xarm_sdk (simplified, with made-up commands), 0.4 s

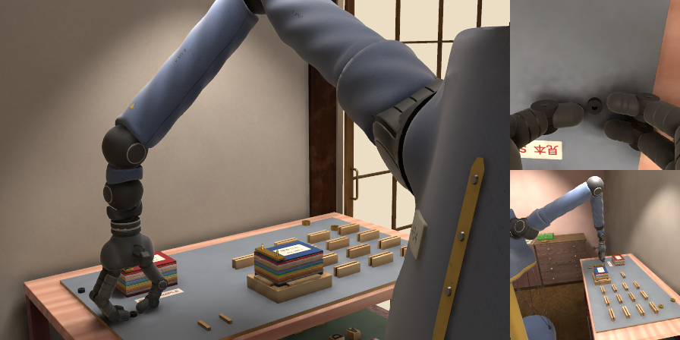R 557 -635 11, 0 1 -100, 87 50 0, 21, tips 0 -23 158, 15 21 160, -15 21 159. Base. Camera 381 585 552, -7 -98 -20, -100 8 -2
arm.set_servo_cartesian([556.6, -635.4, 10.5, 179.8, -0.3, 120.1])
arm.set_gripper_position(119)
arm.move_thumb(0.0, -22.9, 158.0)
arm.move_index(15.2, 21.1, 159.5)
arm.move_middle(-15.2, 20.7, 159.4)
base.move(0.0, 0.0, 0.0)

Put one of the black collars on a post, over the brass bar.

arm.set_servo_cartesian([556.8, -635.6, 11.0, 179.7, -0.4, 120.1])
arm.set_gripper_position(78)
arm.move_thumb(0.0, -18.1, 158.9)
arm.move_index(15.2, 16.6, 160.4)
arm.move_middle(-15.2, 16.9, 160.2)
